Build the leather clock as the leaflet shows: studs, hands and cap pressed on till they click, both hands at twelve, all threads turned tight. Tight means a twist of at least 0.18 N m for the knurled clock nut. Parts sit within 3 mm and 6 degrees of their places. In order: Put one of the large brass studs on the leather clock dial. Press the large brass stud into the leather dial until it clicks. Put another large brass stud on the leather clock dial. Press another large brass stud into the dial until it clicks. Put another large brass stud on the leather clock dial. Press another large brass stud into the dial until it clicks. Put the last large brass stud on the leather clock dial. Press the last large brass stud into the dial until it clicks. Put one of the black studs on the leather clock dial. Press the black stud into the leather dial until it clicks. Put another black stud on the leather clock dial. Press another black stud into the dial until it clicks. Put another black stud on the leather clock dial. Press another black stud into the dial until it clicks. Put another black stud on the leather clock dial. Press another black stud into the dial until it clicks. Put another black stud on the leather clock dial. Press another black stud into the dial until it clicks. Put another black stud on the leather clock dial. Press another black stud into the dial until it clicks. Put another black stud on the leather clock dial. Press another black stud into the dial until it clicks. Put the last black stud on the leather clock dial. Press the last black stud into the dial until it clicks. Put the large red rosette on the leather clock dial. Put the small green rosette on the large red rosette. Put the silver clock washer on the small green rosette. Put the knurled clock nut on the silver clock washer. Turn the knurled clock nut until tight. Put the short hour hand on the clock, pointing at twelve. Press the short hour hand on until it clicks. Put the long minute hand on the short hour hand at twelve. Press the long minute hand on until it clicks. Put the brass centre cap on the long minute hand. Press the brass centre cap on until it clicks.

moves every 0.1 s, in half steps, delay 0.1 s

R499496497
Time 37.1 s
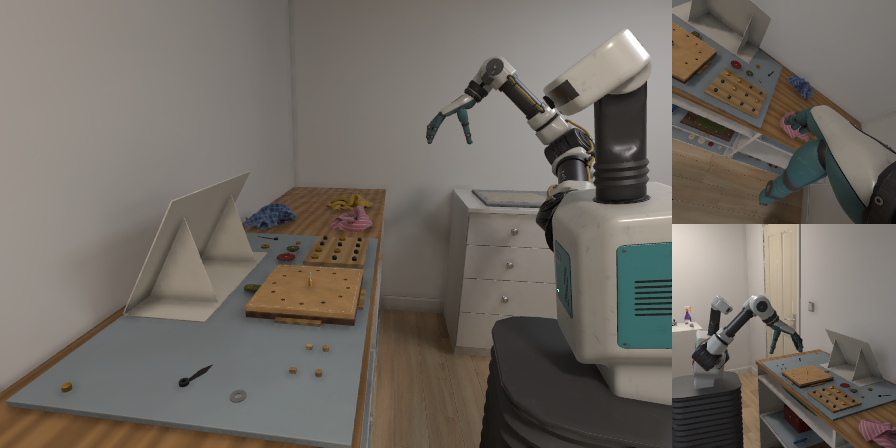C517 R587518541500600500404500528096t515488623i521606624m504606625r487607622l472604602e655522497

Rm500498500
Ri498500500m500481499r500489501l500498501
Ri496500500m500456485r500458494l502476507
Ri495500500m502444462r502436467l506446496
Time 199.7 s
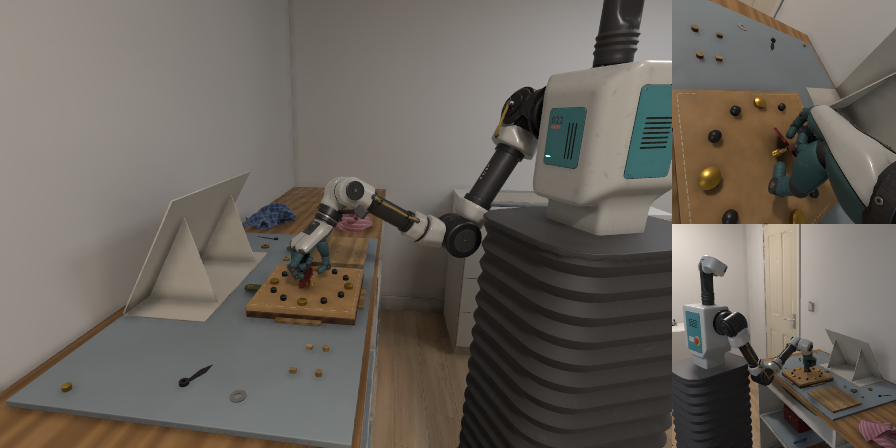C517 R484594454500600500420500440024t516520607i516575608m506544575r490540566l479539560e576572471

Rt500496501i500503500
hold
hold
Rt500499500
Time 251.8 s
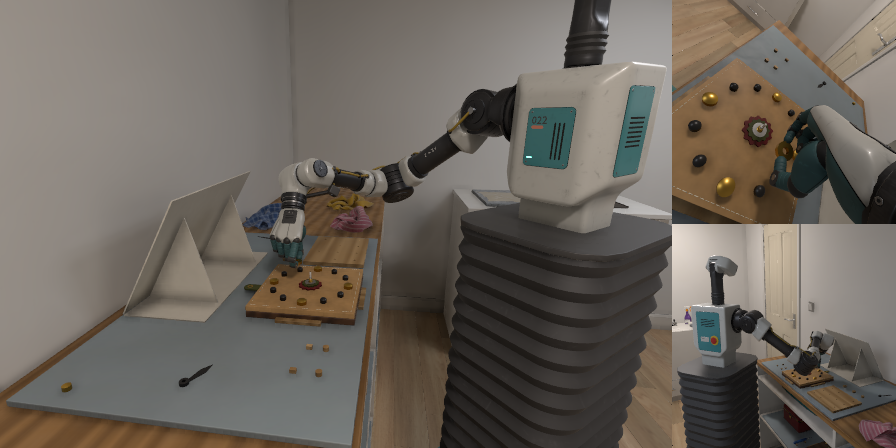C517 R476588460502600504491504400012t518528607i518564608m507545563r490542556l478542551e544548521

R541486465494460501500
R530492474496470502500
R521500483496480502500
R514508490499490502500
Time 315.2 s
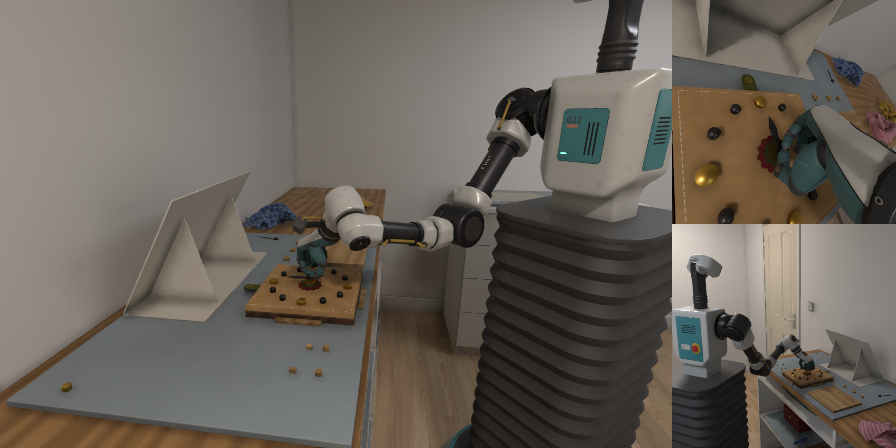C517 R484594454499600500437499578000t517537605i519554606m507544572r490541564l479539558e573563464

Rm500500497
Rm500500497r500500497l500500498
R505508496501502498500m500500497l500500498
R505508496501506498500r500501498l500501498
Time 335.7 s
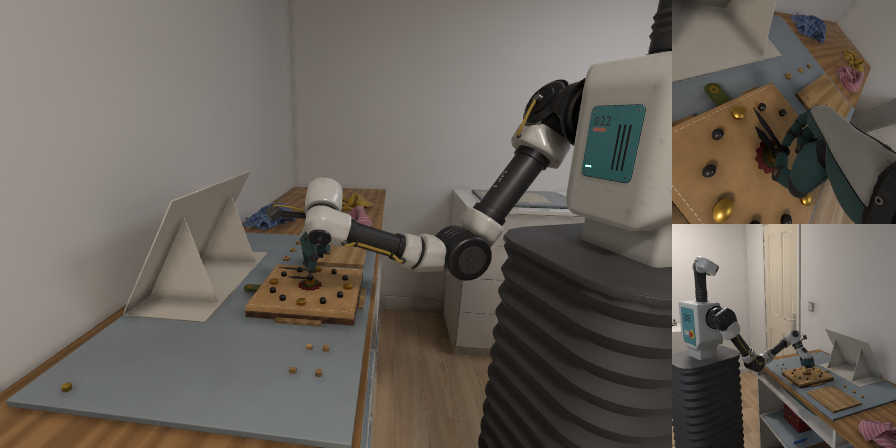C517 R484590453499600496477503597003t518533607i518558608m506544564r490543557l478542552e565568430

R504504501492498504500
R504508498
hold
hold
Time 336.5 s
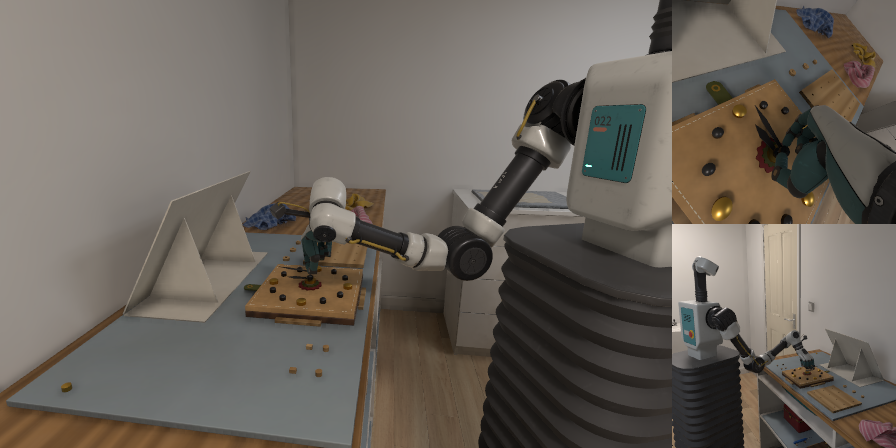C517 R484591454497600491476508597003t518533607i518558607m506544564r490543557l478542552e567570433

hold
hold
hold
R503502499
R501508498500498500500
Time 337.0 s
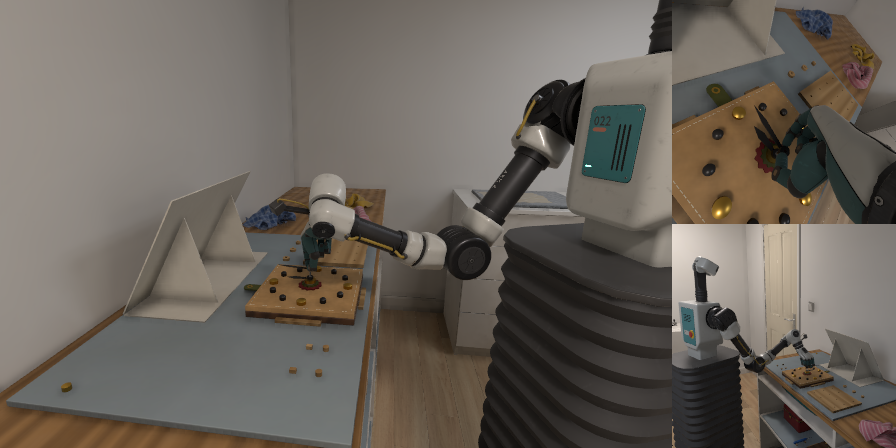C517 R484589454497600492476507597003t518533607i518558607m506544564r490543557l478542552e566569433

R501512498
R501508498500498500500t499503498i501496498
hold
hold
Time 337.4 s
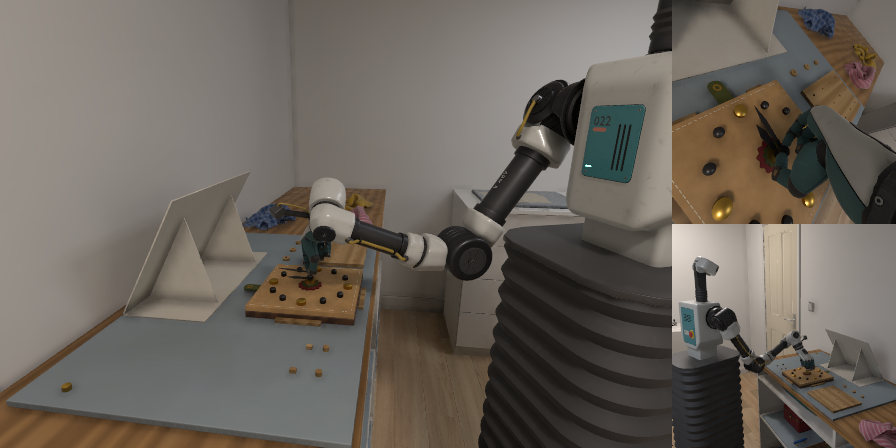C517 R484591453497600491475508597003t518533607i518558607m506544564r490543557l478542552e567570433

hold
R504500498t500505497i501494497
R504504498m500501499r500500499l500500499
R504506498
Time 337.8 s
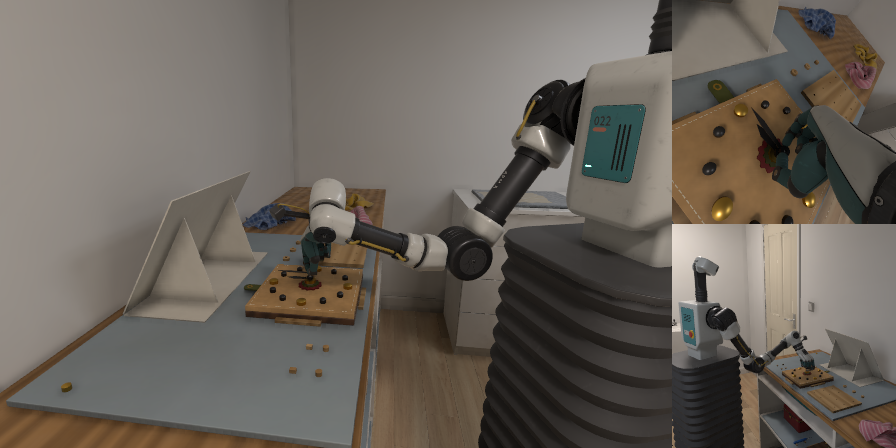C517 R484592453497600491475508597003t517533607i519559608m506544564r490543557l478542552e567570433

R503506499t500504498i501495498m500500499
Rt500501499i500498499m500499500
Rt500499500i500501500m500499501r500500501l500500501
Rt500496500i500503500
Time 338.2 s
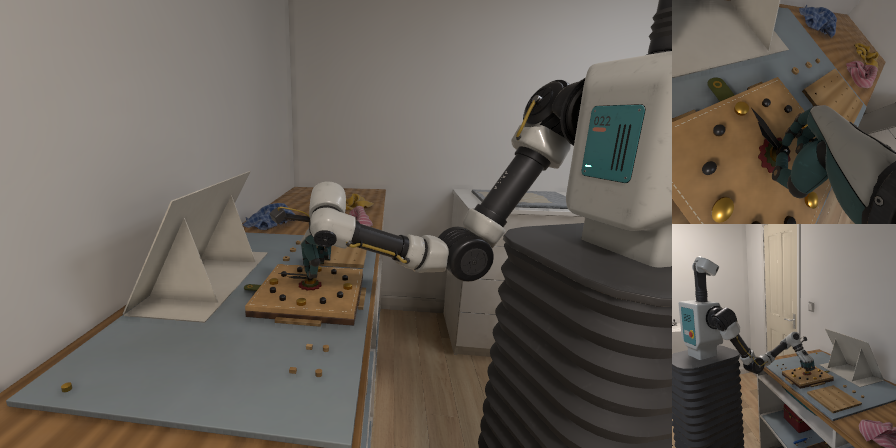C517 R484594453497600491475508597004t518533607i519559608m506545563r490542556l478542551e568570433

Rt500495501i500504500
hold
Rt500499500i499503500m500500504r500500502l501499502
Rt500501499m500500506
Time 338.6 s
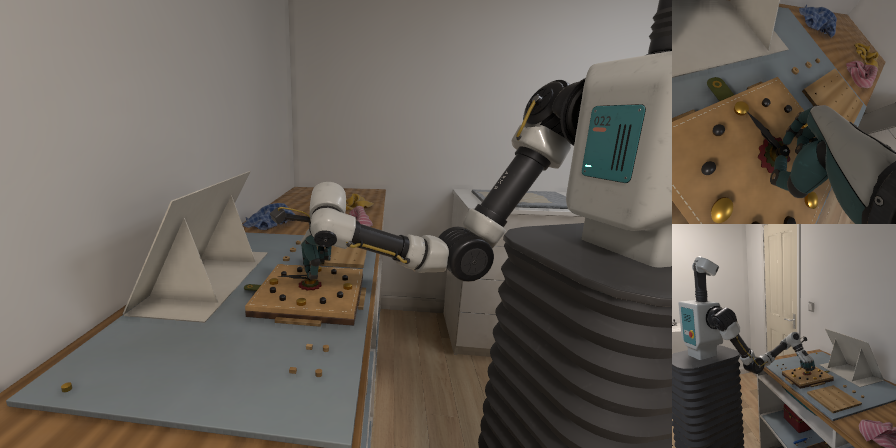C517 R484594454497600491475508597010t518528607i519562608m506544564r490542557l478542552e568570433

Rm500500506r500498506l501497504
Rm500500505
R502496497m500500504r500499504l501499503
R502492497507500497500m500500502r500500502
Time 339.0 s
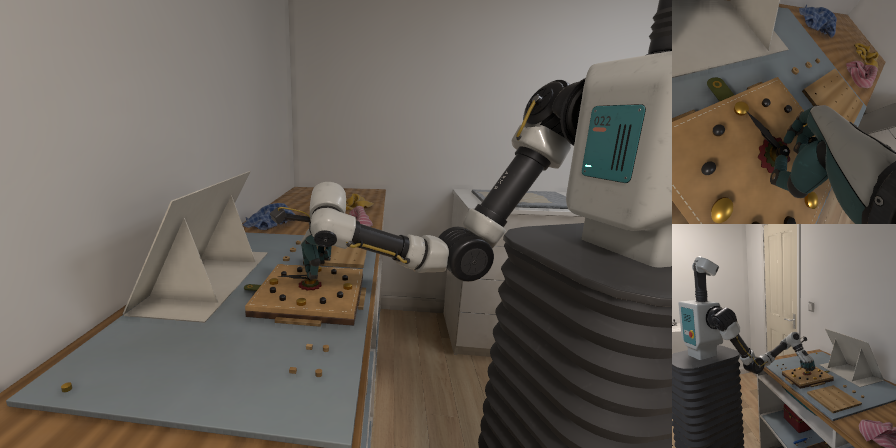C517 R484594454497600491475508597010t518529606i518564608m506544571r490540563l479539556e568570433

R505486496511500495500t500505500i501495500m500500502r500500503l500500503
R505484496513500495500
R505486496511500495500i501495500l500500502
Rt500502500i500496500
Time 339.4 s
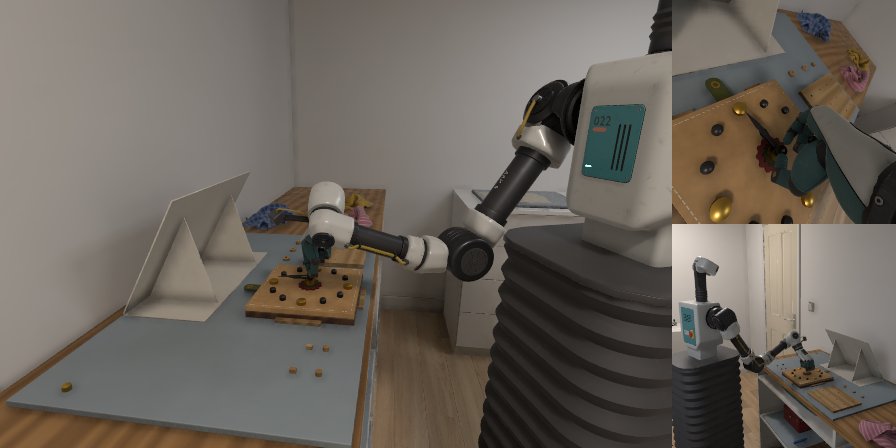C517 R484592453500600497475503597005t518532606i518561608m506544574r490540566l479539559e567569431

hold
Rt500502500
Rt500502500
Rt500499499i500498499
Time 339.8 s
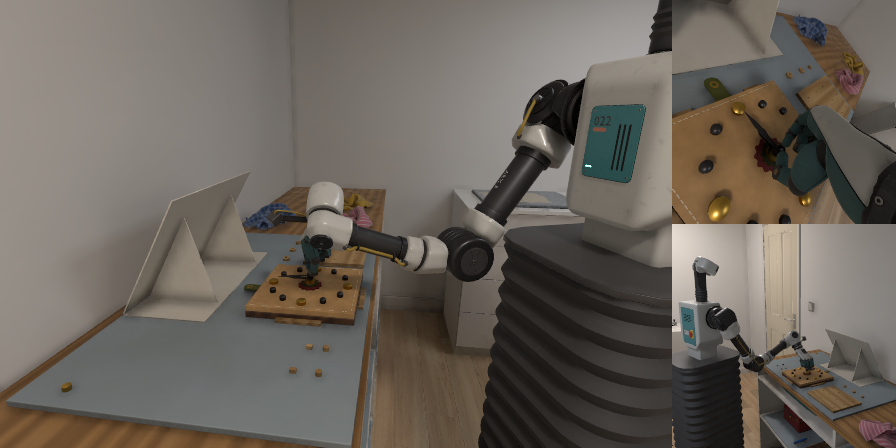C517 R485591453501600499475501597001t518535606i518557608m506544574r490540566l479539560e566569430

Rt500501498i501496498m500500498r500500498l500500498
R504502498t500500499i500499500m499500500r500500499l501500500
R504508498t500503499i500498499m500500499r500500499l500500499
R504508498t500501501i500502501m500500501r500500501l500500501
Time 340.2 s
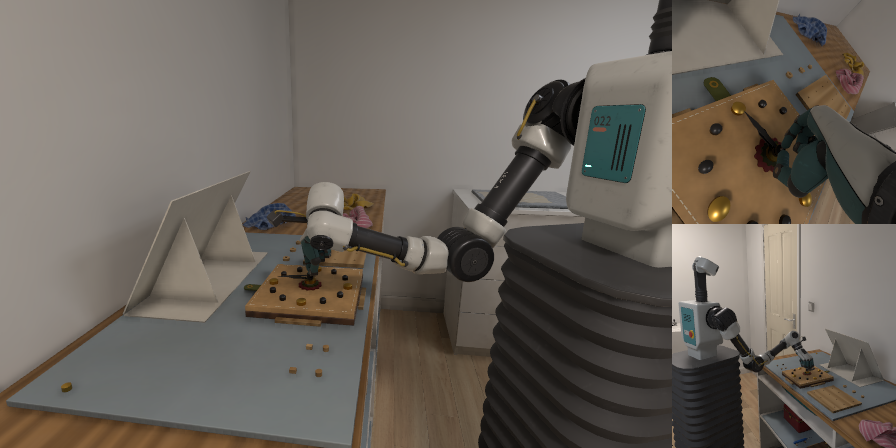C517 R485592453501600499475501597000t518536605i519555607m506544573r490540565l479539559e567569430

R501502498i500502501
Rt500499501i500500501
Rt500501500i500498500m500500499r500500499l501500499
Rt500502499m500500497r500500497l501500497
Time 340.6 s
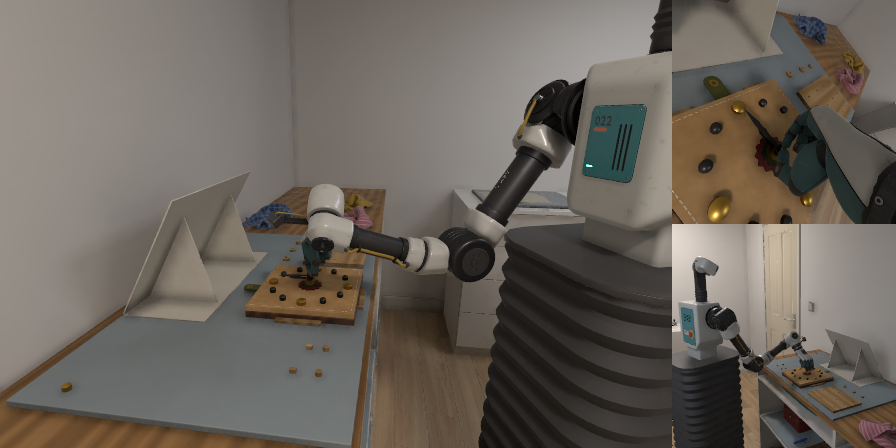C517 R485593453501600500475501597000t518537605i519555607m506544574r490540566l478539560e567569430

R502502497500504500500i500497499
R502500497500510500500m500500497r500500497l500500497
R502500497500514500500t500500501i500500501m500500497r500500497l500501498
R502500497501518498500r500501498
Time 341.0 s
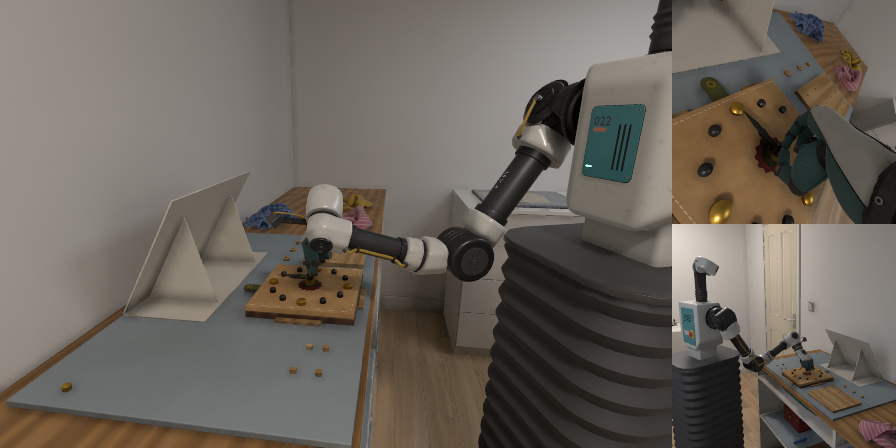C517 R485593454500600500480500598000t518538605i519554606m506544570r490540563l479539556e566569430

R503500495501514498500t500499501m500500499
R502500497500508500500m500500501l500500501
Rr500500501
Ri500501501m500500502
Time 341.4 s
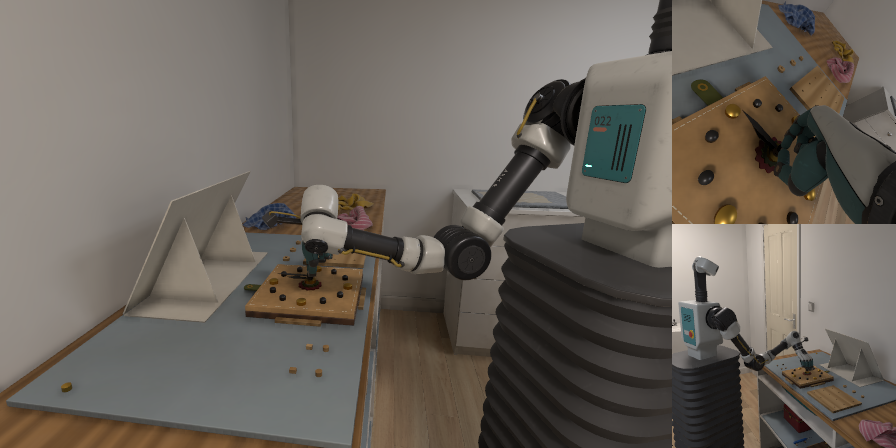C517 R485593454500600500487500599000t518538605i519554607m506544569r490541561l479540556e565568429

Rr500500502l500500501
Rt500499501
Rm500500501l501500501
R502502497498502499500m500500501
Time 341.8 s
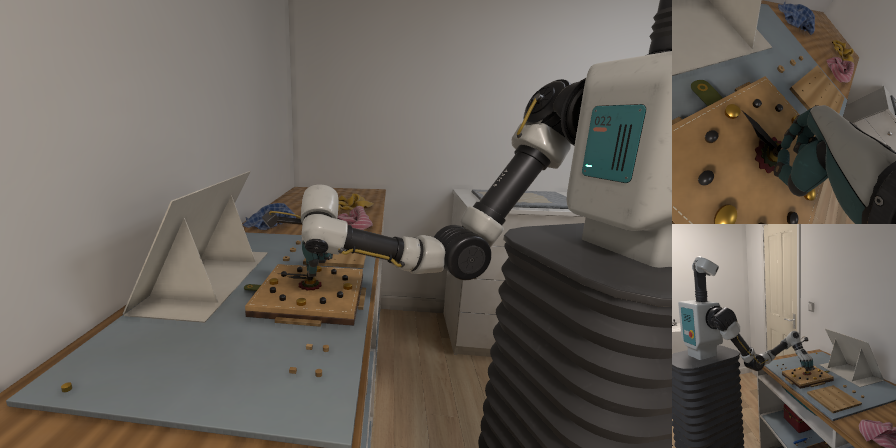C517 R485593454500600500487500599000t518538605i519554607m506544571r490541563l478540557e565568429

R502502497498504499500
R502502497500504500500m500500501l500500501
R502506497r500499501
R502508497501502498500
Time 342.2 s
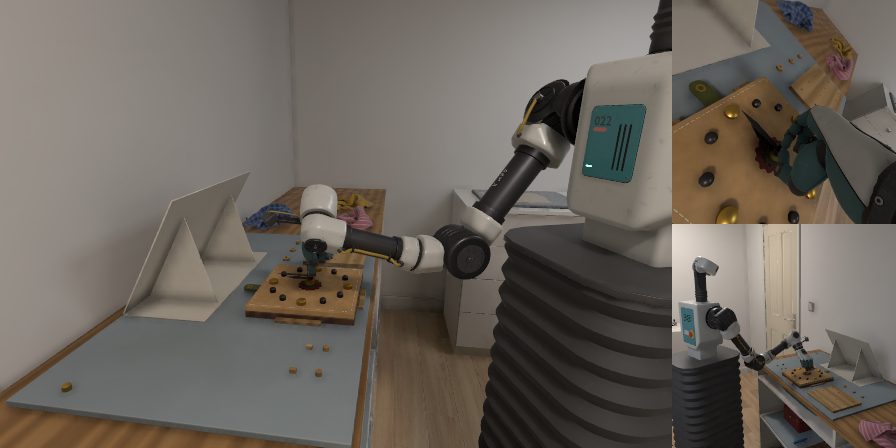C517 R485593453500600500490500599000t518538606i519554607m506543572r490541563l479540558e564567429

R502510497
hold
Ri499500501
Rt500501500i500498501m500500498r500501498l500500498
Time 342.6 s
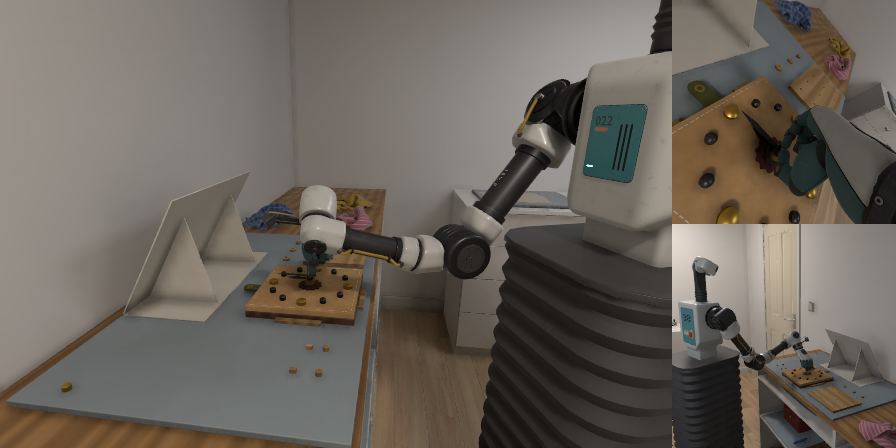C517 R485593453500600500491500600000t518538605i519554606m506543572r490540564l479540558e564567429

Rt500502499i500498500m500500497r500500497
R503512495m500500497l501500498
R503518495m500500497r500500497l501501498
R503524495m500500497l501501498
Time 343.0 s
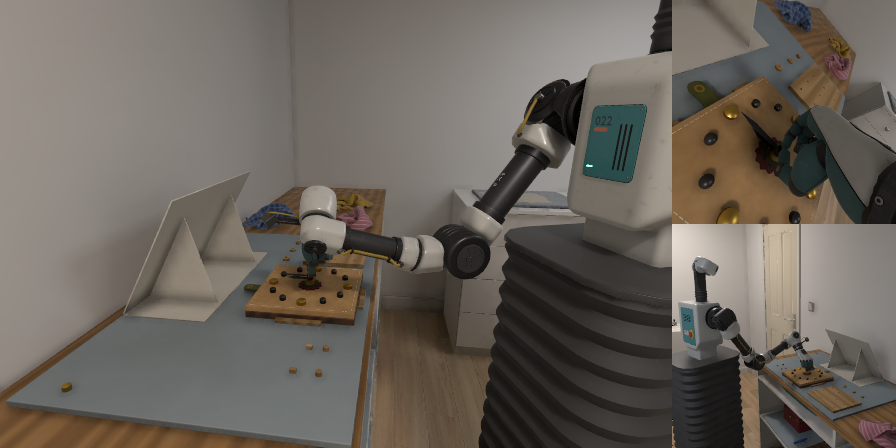C517 R485593454500600500491500600000t517538604i519554605m507544569r490540562l479540556e564567429

R503530495t501502500i500498500m500500497r500501497l500500498
R503530495t501503500i500497500m500500497l500500498
Rt501504500m500501498r499501498
Ri500496501m500501498r499501498l500501498
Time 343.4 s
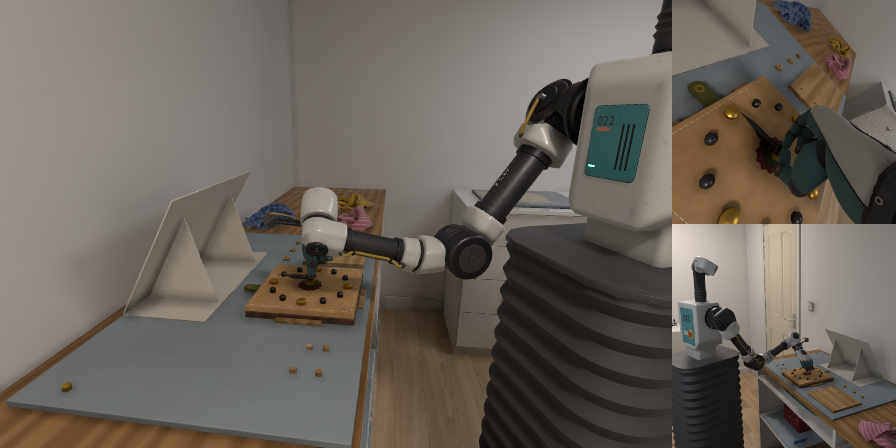C517 R485593454499600501491499600000t517538603i519554604m507544565r491541559l479540553e564567429

Rm500501498
hold
Rr500501499l500501499
R503518495
R503506495
R502498497
